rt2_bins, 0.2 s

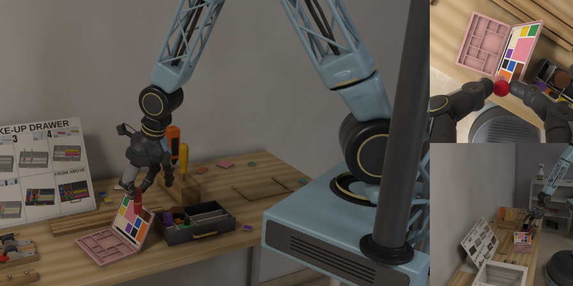R 605 160 190, 32 0 -95, 10 -99 3, 18, tips 0 -22 176, 30 97 176, 0 19 178, -30 95 176. Base. Camera -289 972 782, 58 -73 -36, -78 -63 3

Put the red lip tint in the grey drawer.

0 114 97 143 128 128 128 250 128 128 128 128 128 128 128 128 128 128 128 128 128 128 128
